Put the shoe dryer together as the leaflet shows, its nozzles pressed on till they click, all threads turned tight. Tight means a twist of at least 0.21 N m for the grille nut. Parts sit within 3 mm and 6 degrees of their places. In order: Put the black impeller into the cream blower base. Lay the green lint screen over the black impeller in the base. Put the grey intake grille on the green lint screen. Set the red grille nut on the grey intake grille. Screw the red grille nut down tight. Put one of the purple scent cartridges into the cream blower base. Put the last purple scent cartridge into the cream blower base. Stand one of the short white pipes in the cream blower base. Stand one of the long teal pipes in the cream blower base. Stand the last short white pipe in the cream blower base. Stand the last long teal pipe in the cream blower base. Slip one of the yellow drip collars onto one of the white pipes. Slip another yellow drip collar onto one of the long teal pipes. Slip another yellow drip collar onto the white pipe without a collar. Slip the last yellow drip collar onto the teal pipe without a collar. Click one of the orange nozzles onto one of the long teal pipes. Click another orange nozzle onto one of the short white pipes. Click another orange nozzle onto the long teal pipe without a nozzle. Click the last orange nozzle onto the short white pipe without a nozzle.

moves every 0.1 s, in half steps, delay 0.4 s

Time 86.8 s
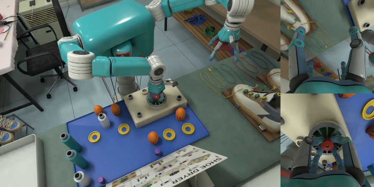C553 R505681379500600499414500450025t500481623i520500623m500520623r481500623e437605365 L582638405500600500416500446126t500573623i573500623m500427623r427500623e582604475

R498496504500602500500t500512494i484500492m500483492r518500492
R498496504500602500500t500514493i482500490m500481490r520500490e509474521
R498496504500602500500i482500491
R498496504499602502500t500512495i485500493m500484493r517500492
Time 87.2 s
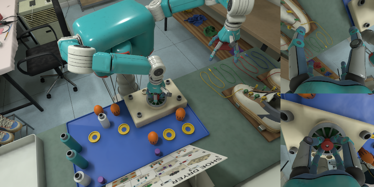C553 R505681379500600500403500525025t500481623i519500623m500519623r481500623e438601367 L582638405500600500416500446126t500573623i573500623m500427623r427500623e582604475

R498496504500602500500t500513493i483500491m500482491r518500490
R498496504500602500500i482500491m500481491r519500490
R499496502500600500500t500512494i484500492m500483492r518500491
R499496502499602502500t500511495i486500493m500485493r516500493
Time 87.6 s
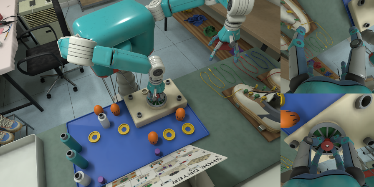C553 R505681379500600500448500586025t500481623i519500622m500519623r481500623e439596371 L582638405500600500416500446126t500573623i573500623m500427623r427500623e582604475

R498496504499602502500t500512494i484500492m500483492r517500491
R499496502500602500500t500514493i482500491m500481490r519500490
R497496501500596500500
R497496501500562500500
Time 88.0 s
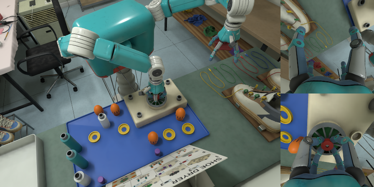C553 R505681379500600500522500598025t500481623i519500622m500519623r481500623e441591376 L582638405500600500416500446126t500573623i573500623m500427623r427500623e582604475

hold
hold
hold
Rt500510495i486500493m500485493r515500493
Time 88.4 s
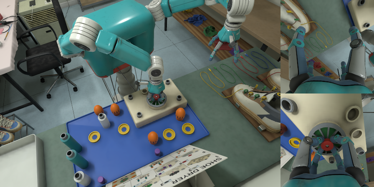C553 R505681379500600500581499558025t500481623i519500623m500520623r480500623e444586383 L582638405500600500416500446126t500573623i573500623m500427623r427500623e582604475

Rt500504498i495500498m500495498r505500498
Rt500499500i501500500m500501500r499500500
R499496502t500498500i502500500m500502500r498500500
Rt500497500i503500500m500503500r497500500
Rt500496500i504500500m500503500r497500500
Rt500497500i503500500
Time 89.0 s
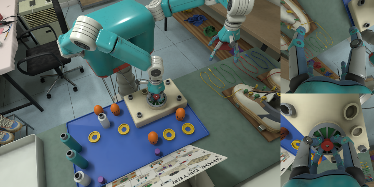C553 R505681379500600500582499557027t500480623i520500623m500520623r480500623e444586383 L582638405500600500416500446126t500573623i573500623m500427623r427500623e582604475

Rm500502500r498500500
R499494502t500499500i501500500
R499476502i501500500
R499458502
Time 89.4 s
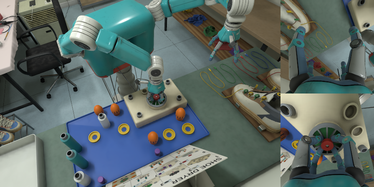C553 R505681379500600500583500556034t500476623i524500623m500524623r476500623e444586383 L582638405500600500416500446126t500573623i573500623m500427623r427500623e582604475

R499460502
R499474502
R499488502
hold
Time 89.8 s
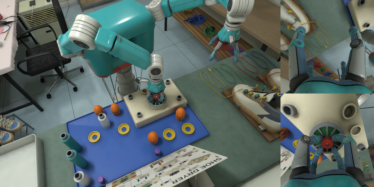C553 R505678379500600500583499556037t500475623i525500623m500525623r475500623e444585384 L582638405500600500416500446126t500573623i573500623m500427623r427500623e582604475

hold
R499492502e502492508 L499490502
R499478502e503478511 L499476502e503500495
R499460502e501464507 L496460503e504492493
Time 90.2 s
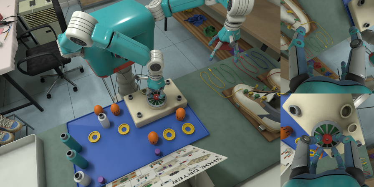C553 R505673379500600500583499556037t500475623i525500623m500525623r475500623e442583384 L582638405500600500416500446126t500573623i573500623m500427623r427500623e582604475

R499450502498500499500e499456506 L498452504e503480495
R497450501e497456505 L499448502e499474493
R497454501e498460504 L499454502e499474493
R500462500e502464501 L500464500e500476496
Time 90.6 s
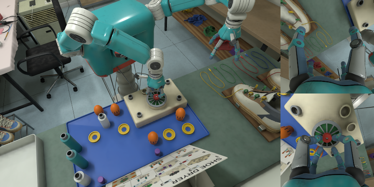C553 R505670379500600500583499556037t500475623i525500623m500525623r475500623e442581386 L582634405500600499416500446126t500573623i573500623m500427623r427500623e583603474

R499478502e506476501 L499478502e504486497
R499492502 L499492502e503500499
hold
hold
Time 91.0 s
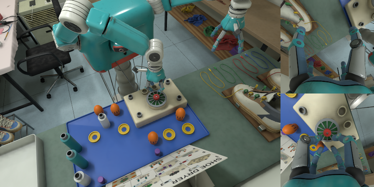C553 R504660379501600500583500556037t500475623i525500623m500525623r475500623e442571387 L582624405500600500416500446126t500573623i573500623m500427623r427500623e583598472

hold
hold
B501500505
B505500518
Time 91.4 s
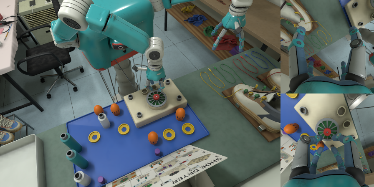C553 R504659379501600500583500556037t500475623i525500623m500525623r475500623e442568387 L582623405500600500416500446126t500573623i573500623m500427623r427500623e583597472

R501498503 B509500537
L503498504 B512502550
B513503553
B513505545
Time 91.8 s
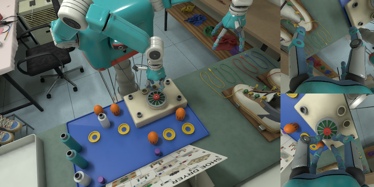C553 R505658379501600500582500557037t500475623i525500623m500525623r475500623e442567387 L583622405500600500416500446126t500573623i573500623m500427623r427500623e583597472

B510507529
L498496499 B505509507
R496496500 L495496497
R494494503500500500500
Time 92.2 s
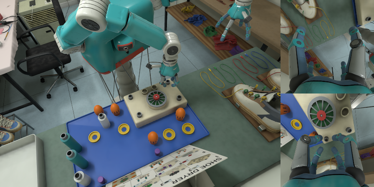C553 R522658384501600500572500569037t500475623i525500623m500525623r475500623e457568382 L594623423500600500426500433126t500573623i573500623m500427623r427500623e584597487

hold
L501498503
hold
hold
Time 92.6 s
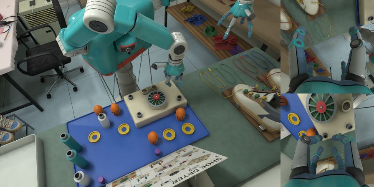C553 R525658385501600500570500571037t500475623i525500623m500525623r475500623e462567380 L596622424500600500428500431126t500573623i573500623m500427623r427500623e584597491

hold
hold
hold
R487504473500496500500t500497500i502500500m500503500r497500500 B500500500
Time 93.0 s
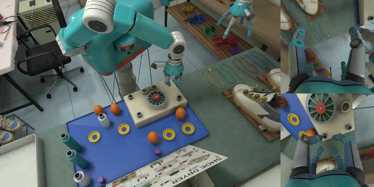C553 R525658385500600500570500571037t500475623i525500623m500525623r475500623e462568380 L596623425500600500428500431126t500573623i573500623m500427623r427500623e583597491

R477512442500492500500i503500500
R469518422500490500500t500497500m500503500r497500500
R469524406500490500500
R466524402500488500500i501500500e463530430 L502500496
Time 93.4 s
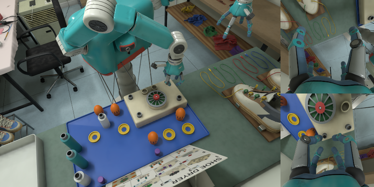C553 R525659385500600500569500572037t500475623i525500623m500525623r475500623e462568380 L596623426500600500428500431126t500573623i573500623m500427623r427500623e583597492

R463522408500488500500e460534431
R463522408500488500500e461538436
R466522407498488499500e461544438
R466526407498488499500
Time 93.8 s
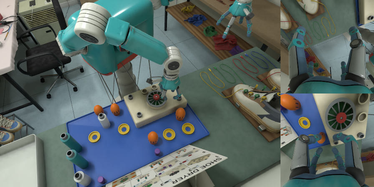C553 R518664363500600500563500578044t500471623i528500623m500528623r472500623e455573366 L596623425500600500428500431126t500573623i573500623m500427623r427500623e583597492

R466530407500488500500
R466534411500488500500
R468542415498490499500
R472554421498490499500
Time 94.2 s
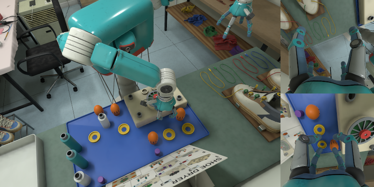C553 R510670342501600500555500583044t500471623i528500623m500529623r471500623e447582352 L596623425500600500428500431126t500573623i573500623m500427623r427500623e583597491

R475564432499492502500
R483564455499494502500
R491556479
R495532493
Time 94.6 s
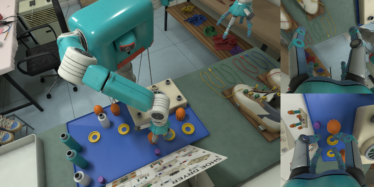C553 R504678325501600500549499587044t500471623i528500623m500529623r471500623e443590347 L596623425500600500428500431126t500573623i573500623m500427623r427500623e583597491

hold
R499498502
hold
hold
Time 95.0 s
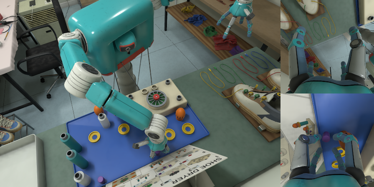C553 R501692316500600500546500589044t500471623i528500623m500529623r471500623e444602343 L596623425500600500428500431126t500573623i573500623m500427623r427500623e583597491

hold
R502512501499500497500t500505500i495500500m500495500r506500500
R504526500
R503530499t500505500m500494500
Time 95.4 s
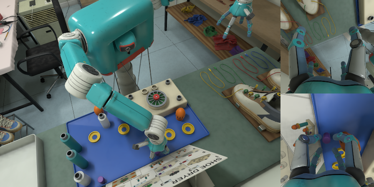C553 R501692316500600500546500589044t500471623i528500623m500529623r471500623e444603343 L596623425500600500428500431126t500573623i573500623m500427623r427500623e583597491

R502524501500498500500t500505500i495500500m500494500r506500500
R499512502t500505500i495500500m500494500r506500500 L498496504
Rt500505500i495500500m500494500r506500500
Rt500505500i495500500m500494500r506500500
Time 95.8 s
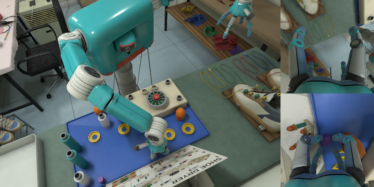C553 R502696316501600500546500589036t500475623i525500623m500525623r476500623e444605343 L596623425500600500428500431126t500573623i573500623m500427623r427500623e583597491

Rt500505500i495500500m500494500r506500500 L499498502
Rt500500499i497500500m500499499r501500499
R499498502t500510494i485500492m500484491r516500491
Rt500520488i472500482m500471480r529500480
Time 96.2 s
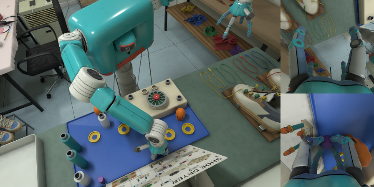C553 R502699316501600500545500589023t500481623i519500623m500518624r482500624e445608343 L596622425500600500428500431126t500573623i573500623m500427623r427500623e583597491

R499492502t500527483i464500472m500463471r537500471
R498464504t500525483i466500473r536500472
R500430509500498500500m500465473
R500406521500492500500i466500474
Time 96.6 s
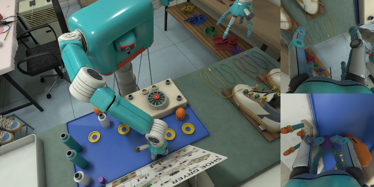C553 R502699316501600500545500589020t500483622i517500623m500516623r484500623e445608343 L596623425500600500428500431126t500573623i573500623m500427623r427500623e583597491

R500398534500488500500
R500402550500480500500
R501414566500474500500
R501428582500470500500e483436523
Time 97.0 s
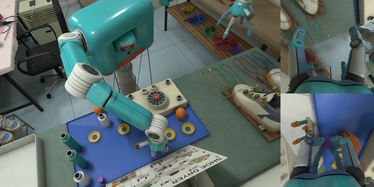C553 R502689317501600500544500590018t500484622i517500622m500516622r485500623e444603343 L596623425500600500428500431126t500573623i573500623m500427623r427500623e583597491

R501442591500466500500e490444524
R502456594502462501500e493456521
R501468596503462499500e499466520
R501478596500462500500
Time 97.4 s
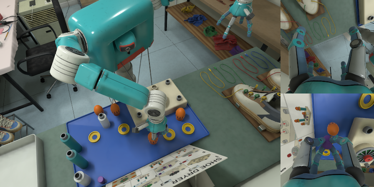C553 R502668332501600499525500597018t500484622i517500622m500516622r485500623e437583347 L596623425500600500428500431126t500573623i573500623m500427623r427500623e583597491

R501482596500462500500
R502488598502464501500
R502494598502464501500
R501500596500462500500
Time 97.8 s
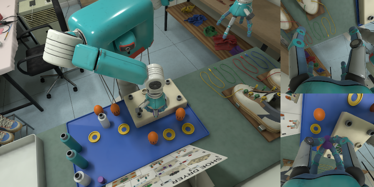C553 R502661350501600500500500600018t500484622i517500622m500516622r485500623e437576351 L596623425500600500428500431126t500573623i573500623m500427623r427500623e583597491

R501504596501462498500
R500512598501462498500
R501522596500462500500
R502542590500466500500
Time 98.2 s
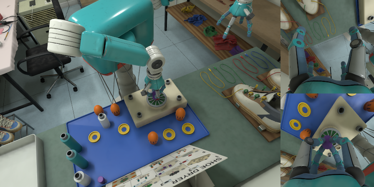C553 R503660374501600500468500595018t500484622i517500622m500516622r485500623e441571357 L596623425500600500428500431126t500573623i573500623m500427623r427500623e583597491

R501560578500470500500
R499566552502480501500
R499562527502490501500
R499536511
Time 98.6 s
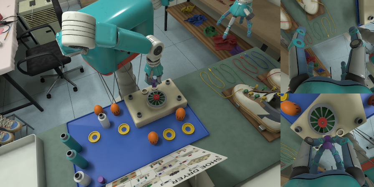C553 R503665392501600500445501584018t500484622i517500622m500516622r485500622e448570362 L596623425500600500428500431126t500573623i573500623m500427623r427500623e583597491

R498510504
hold
hold
R498500499
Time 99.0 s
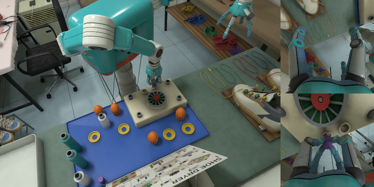C553 R503679402500600501435499576018t500484622i517500622m500516622r485500622e460577367 L596623425500600500428500431126t500573623i573500623m500427623r427500623e583597491

R496504498
R496506500
R497508501
R499516502
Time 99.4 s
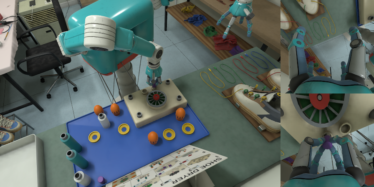C553 R503679402500600501435500576018t500484622i517500622m500516622r485500622e461578367 L596623425500600500428500431126t500573623i573500623m500427623r427500623e583597491

R500520500e513506509
R498514499e509502509
R497508501e505504503
R497508501500500500500e503506499
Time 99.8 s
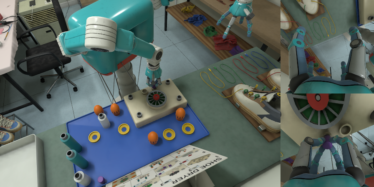C553 R503682402500600501435500576018t500484622i517500622m500516622r485500622e462579367 L596623425500600500428500431126t500573623i573500623m500427623r427500623e583597491

hold
hold
R497514501
R497522501
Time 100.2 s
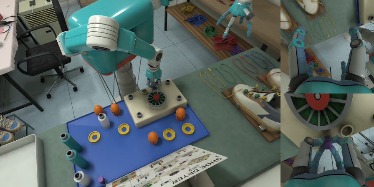C553 R503683402501600501435500576018t500484622i517500622m500516622r485500622e463579368 L596622425500600500428500431126t500573623i573500623m500427623r427500623e583597491

R498528499
R498528499
R496522500
hold
